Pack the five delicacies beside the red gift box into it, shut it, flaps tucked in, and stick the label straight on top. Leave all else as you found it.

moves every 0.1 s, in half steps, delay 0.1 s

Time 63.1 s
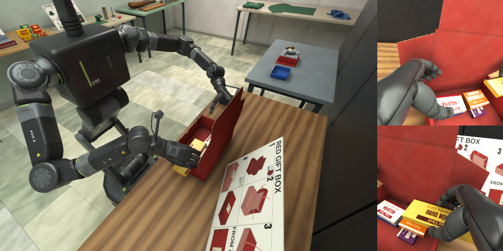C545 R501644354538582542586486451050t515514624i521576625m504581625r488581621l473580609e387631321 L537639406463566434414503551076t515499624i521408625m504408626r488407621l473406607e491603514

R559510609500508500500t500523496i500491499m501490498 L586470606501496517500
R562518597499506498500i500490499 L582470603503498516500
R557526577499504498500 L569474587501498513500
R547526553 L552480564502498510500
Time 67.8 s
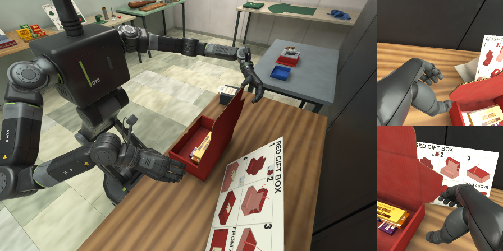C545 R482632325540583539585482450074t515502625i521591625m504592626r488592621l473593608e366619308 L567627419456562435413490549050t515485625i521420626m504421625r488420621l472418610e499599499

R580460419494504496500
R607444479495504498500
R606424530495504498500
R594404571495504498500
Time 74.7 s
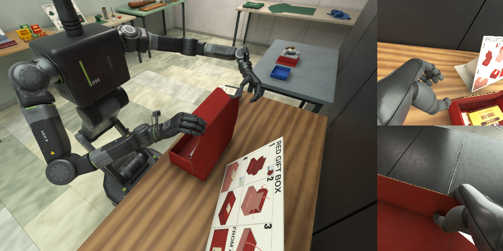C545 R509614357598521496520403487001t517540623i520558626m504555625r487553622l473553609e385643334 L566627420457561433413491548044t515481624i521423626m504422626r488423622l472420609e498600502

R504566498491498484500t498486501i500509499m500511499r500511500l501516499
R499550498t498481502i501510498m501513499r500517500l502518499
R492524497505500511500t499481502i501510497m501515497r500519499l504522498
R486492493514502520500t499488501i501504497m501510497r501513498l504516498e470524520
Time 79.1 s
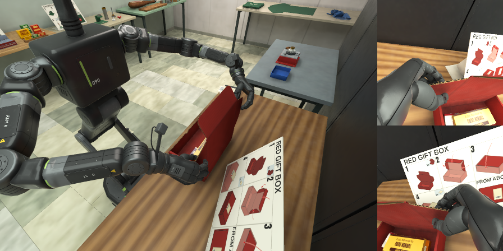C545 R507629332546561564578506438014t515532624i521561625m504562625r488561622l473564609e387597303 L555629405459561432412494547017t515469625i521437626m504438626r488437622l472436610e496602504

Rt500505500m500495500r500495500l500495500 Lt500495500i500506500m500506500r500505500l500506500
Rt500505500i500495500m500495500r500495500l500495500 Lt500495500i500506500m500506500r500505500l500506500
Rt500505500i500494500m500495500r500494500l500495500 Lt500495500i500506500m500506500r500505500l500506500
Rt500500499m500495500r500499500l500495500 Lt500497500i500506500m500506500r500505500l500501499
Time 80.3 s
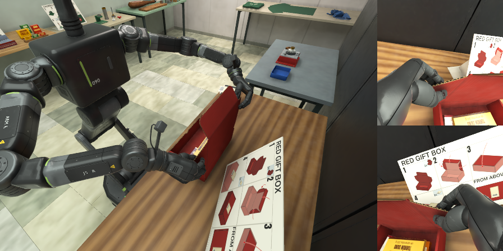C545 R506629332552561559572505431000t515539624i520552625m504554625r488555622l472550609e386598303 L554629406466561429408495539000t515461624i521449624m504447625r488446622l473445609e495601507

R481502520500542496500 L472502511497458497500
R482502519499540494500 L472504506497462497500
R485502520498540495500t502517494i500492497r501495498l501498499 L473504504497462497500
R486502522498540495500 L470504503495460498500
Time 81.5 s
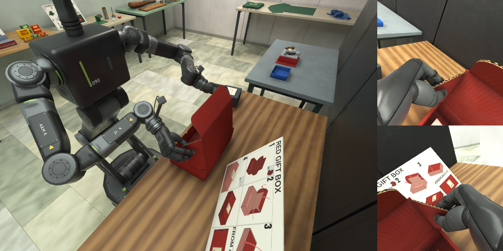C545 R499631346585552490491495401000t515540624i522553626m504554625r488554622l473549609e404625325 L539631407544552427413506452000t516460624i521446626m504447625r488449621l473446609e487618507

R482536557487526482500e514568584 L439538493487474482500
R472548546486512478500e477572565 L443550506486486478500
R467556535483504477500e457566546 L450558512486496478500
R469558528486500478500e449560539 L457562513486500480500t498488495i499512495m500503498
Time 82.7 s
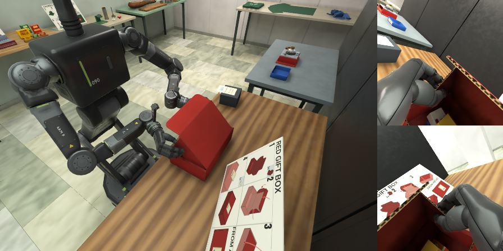C545 R490646356593526472475484404000t516541624i520556626m504553625r488552620l473550609e395645343 L526645411564525427423516438000t516459624i521442626m504447625r488450621l473446609e473635507

Rt499510496i500490497m500498499
Rt500503499i500497499m500499500e499504507 L499506494
R503500501t500499500i500501500m500501500 Lt497490496i499514495e489508501
Rt500499500m500502500r500502500l500502500e496506511 L500506496
R501500502t500498500i500501500m500502500r500503500l500503500 L501506497e481514502
R481504511501496502500t500498500i500502500m500502500r500504500l500504500e472520515 Li500515494m501503499e484512503
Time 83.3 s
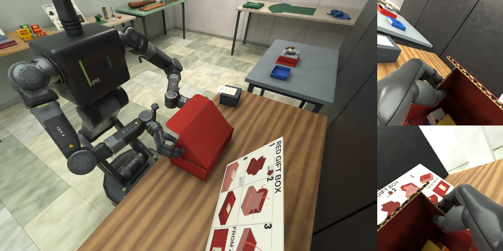C545 R490645357593526472476484404002t516539624i521558626m504554625r488553620l473550608e394646344 L526645411564525427423516438000t516459624i520443626m504447625r488450621l473446609e472635507

R457508522501490502500t500494500i500505499m500506500r500506500l500506500e443532520 L501506497
R432510520501486502500t499489500i500511498m500512499r500510501l499514501e409540517 Le491508500
R422506503500486500500t499484500i500515497m501517499r500514501l499519501e402526497 Lt496490496i498516494m500503499
R422496463498490501500t499482501i500517499m500518500r500517501l500520501e406502462
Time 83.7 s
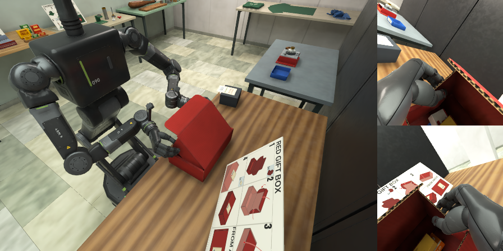C545 R482647360594527478482485403019t516531624i521567625m504564625r488562621l472561609e380652346 L526645412563526427422516439000t516460624i522445625m505447625r488450621l473446609e470637508

R435482431497490503500t500483500i500514500m500516500r499518500l499517500e418476427
R471446417494482511500t500489500i500507501m500509501l501513499e448450405
R508408426490470522500e483430396
R542378448486458531500e522414395
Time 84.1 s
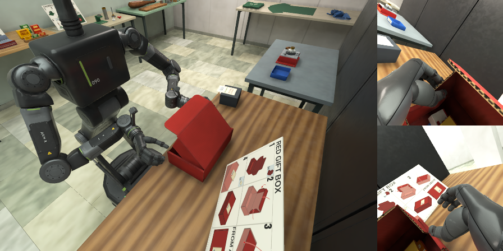C545 R472644351594529484489482402053t515514624i521582625m504581625r487580621l471581610e369648336 L526645412563526427423516439000t515460624i521445626m504448625r488450621l473446609e470637508

R561374474483452534500e549406405 Lt498488496i499514494m500502499
R572390522484448536500e579414433
R576416566484446536500e604428468
R574446605484448536500e619446496
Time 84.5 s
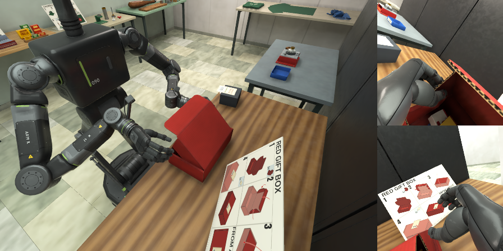C545 R483621348586550510526474407056t515512624i521582625m504582626r487582621l473585609e382629317 L526645412563526427423516439000t515461624i521446625m504448625r488450621l473446609e469637508

R571466617485452533500e624454516
R566486619486458531500e616458528
R561500613487460528500e603462537
R557514606488460527500e589466541
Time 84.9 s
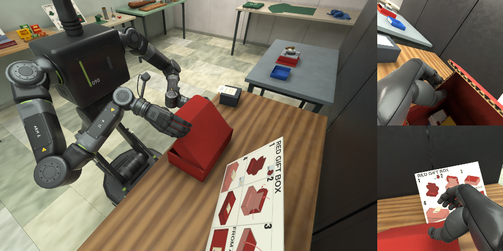C545 R494616367570567526555473421056t515512624i521582625m504582626r487582621l473585609e399622320 L526645412563526427422516439000t515461624i521446625m504448625r488450621l473446609e470638508

R554524598488462527500e576470542
R550534589490466527500e568466539
R543538575493470523500e557466533
R531544543500482520500e534484522
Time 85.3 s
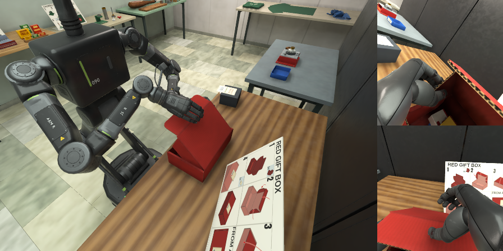C545 R505621389547581535578480441055t515512624i521582625m504582626r487582621l473585609e417614329 L526645412563526427422516439000t515461624i521446625m504448625r488450621l473446609e469637508

R516544517505492515500e512502512
R506532499t499499500
Lm500501500
R499508498500500500500
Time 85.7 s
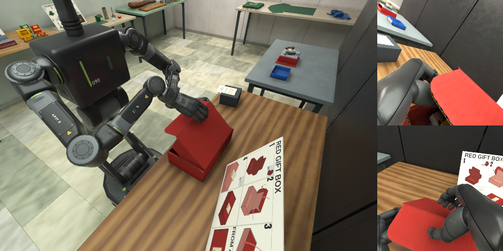C545 R508627393537584539583488446056t516512624i521582625m504582626r487582621l473585609e419614330 L526646412563526427422516439000t514461624i521446625m504448625r488450621l473446609e469638508

L501498497
hold
Rt499497500i500502500m500502500r500502500l500502500 Lt500493498i500507497
Lt500499500i500499500m500499500
Rt498496500 L501496497t500501500r500499500l500499500
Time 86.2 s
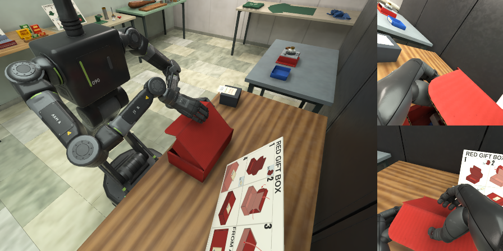C545 R508627393536584540584489447057t516511624i521583625m504583626r487583621l472586609e419614331 L526646412563527427422516439000t514462624i521446625m504448625r488450621l473446609e469638508

Lt500501500i500498500m500498500r500498500l500498500
Lt500502500i500498500m500497500r500497500l500497500
R498502496 Lt500502500i500497500m500496500r500496500l500496500
Lt501508500i500492500m500490500r500491500l499490500
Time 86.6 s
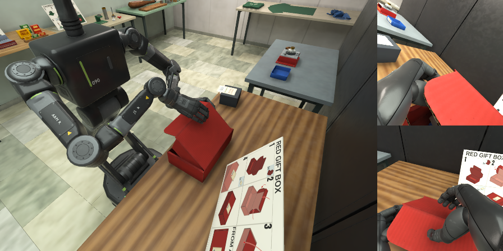C545 R508628393536584540584489446062t516507624i521584625m504584626r487584621l472587609e419614331 L526646411563527427422516439005t514464625i521443625m504445625r488448621l473443609e470637508

Rt498501500 Lt501513500i500487500m500486500r500486501l499487500
Lt501517500i500484500m500486500r500482501l500484500
Rt498502500 Lt500511500m500488500r500488501l500488500
Rt497503500 Lr500490500l500492500
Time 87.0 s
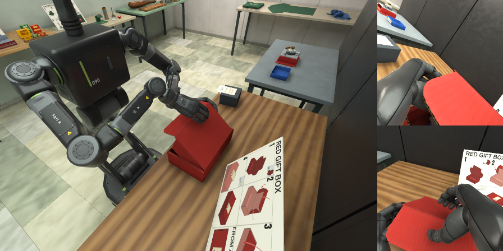C545 R508628393537584540584489446062t515507624i521584625m504584626r487584621l472587609e419614331 L526646411563527427422516439029t515476625i521431625m504432625r488434621l472430609e470637508

Lm500496500
Rt497504500 L497498499
hold
Rt497504500
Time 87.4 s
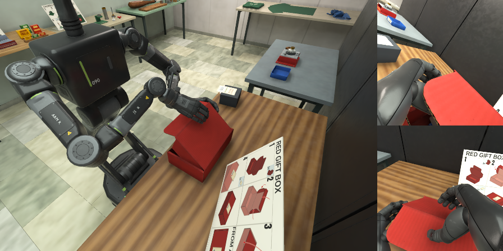C545 R508628393536584540584489446062t515507624i521584625m504584626r487584621l472587609e419614331 L526646412563527427422516439042t515482625i521425625m504425625r488424621l472422609e470637508

hold
Rt497505500
hold
L488500508500502500500
Rt497505500 L469504523500508500500e475494538
L457510542503512503500e467482562
Rt497506500 L457514555508516507500e471464577
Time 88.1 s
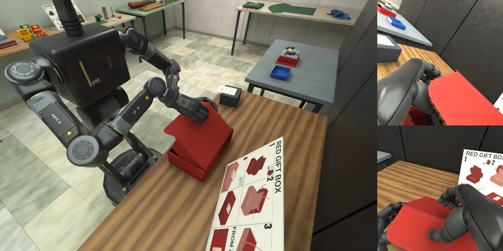C545 R508628393536584540584489447061t515508625i521584625m504584626r487584621l472587609e419614331 L524646413562527426421516440042t515482625i521425625m504425625r488424621l472422609e468637510

R497508497494502492500 L475518556516514515500e482454572
R492518497486502480500 L501526550523510522500e496452559
R490528498479502468500 L516530535521506521500e505462535
R492536497475502461500 L515536518515504513500
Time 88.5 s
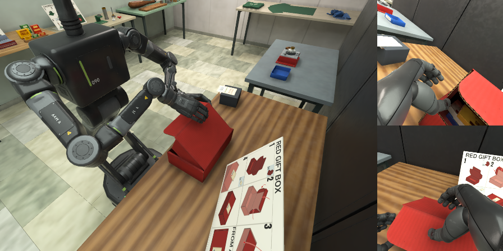C545 R507628394540584537583483447060t515509625i521584625m504584626r487584621l472587609e418615331 L519650423552538424415514449042t515482625i521425625m504425625r488424621l472422609e464630523

R498544495475502461500t498504499 L504532505
R501554493480500465500 L500520500
R505562491483500473500
R507566490488502479500e472540511
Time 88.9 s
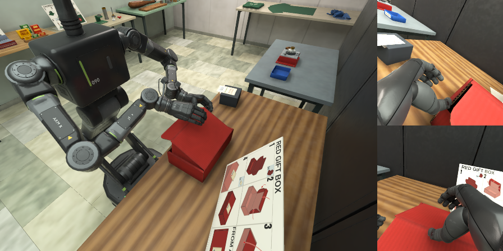C545 R507636393560576524575455452058t515511624i521584625m504584626r487584621l472587609e411625332 L520656426548545425414512451041t519481625i521425625m504425625r488424621l472422609e464628525

R500562496492502486500 Lt495502499
R488554503 Lt494503499
R472542515 Lt493503499
R459530521 Lt492503500
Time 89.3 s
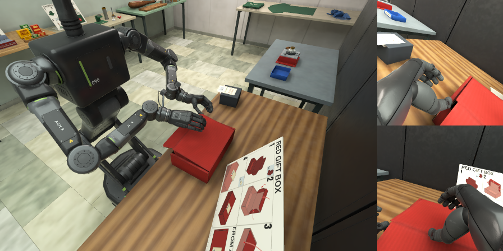C545 R506647394566573520572448454057t514513624i521584625m504584626r487584621l472587609e407631334 L521656426548545425414512451041t519481624i521425625m504425625r488424621l472422609e464628525

R453526526502500499500t499498501e478524510 L497490499t491502500
R456530524t500496501 L498468501
R466536522t501496501 L511452519t491502500
R477540513499500498500t501496500 L534450550t500500501
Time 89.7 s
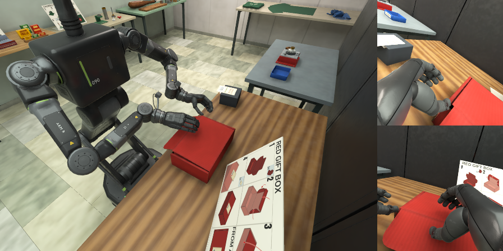C545 R499652399566572521572448454056t514513624i521584625m504584626r487584621l472587609e402636336 L521653426548546425414512451043t511482624i521425625m504425625r488424621l472422609e465625526

R489538505t500496500 L550464585506500495500t504499501e503406565
R496534502 L552476608516502486500t505499500e488396574
R498524501t500498500 L537492615530506475500e485392564
R497520499r500498501 L522504615545508464500
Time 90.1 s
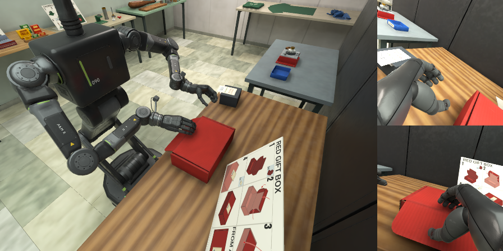C545 R496658400567571520571446454059t515510625i521584625m504584626r488587621l472587609e400639337 L529647443550548428414519453042t514482625i521425625m504425625r488424621l472422609e465607539

R501516497501500502500 L511514611554510455500
Rt499498500r499493501 L506520609559512451500
Rm499498499r499492501 L505522612563514449500
Rm499498499r498491501 L503522613564514448500
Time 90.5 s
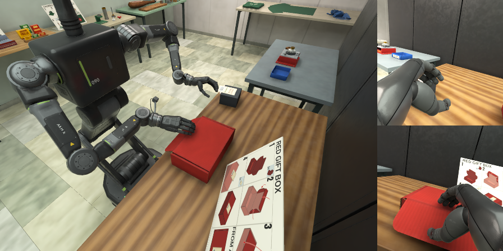C545 R496659400568571519570445454060t516510625i521584625m504586626r489590621l473587609e400639338 L531649462559554440420552468042t515482624i521425625m504425625r488424621l472422609e467591542

Rm499498499r498491501 L503522613563512449500
Rt498498500m500498500r498490501 L502522609561512450500
Rm500498500r498489501 L501520594552510459500
Rt498499499 L500516572540508468500
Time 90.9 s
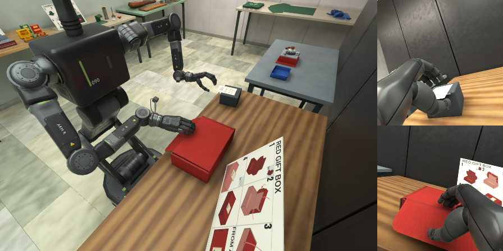C545 R496658400568570519570444455061t516509625i521584625m504585625r488589621l473587609e400639338 L532653484572554456441581502042t515482624i521425625m504425625r488424621l472422609e471581540

Ri500499500r498495501l500498500 L502510543524504480500
Rt500505500i500497500r499498500l500494500 L502504519513500490500
Rt500507500i500496500r499499500
Rr499499500l500498500
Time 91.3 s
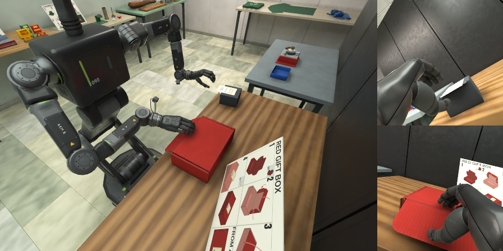C545 R496658400569570519570444455060t515508624i521583625m504584625r488589622l473584609e400639338 L532655495579550463455587521042t515482624i521425625m504425625r488424621l472422609e471581541

Rt500503500i500499500l500497501
Rt499500500i500501500r499499500
Rt499498500i500502500m500499500l499498501
Rl499499500 L503500497
Rt499497500 L505500496
Ri500501500m500499501 L506500495
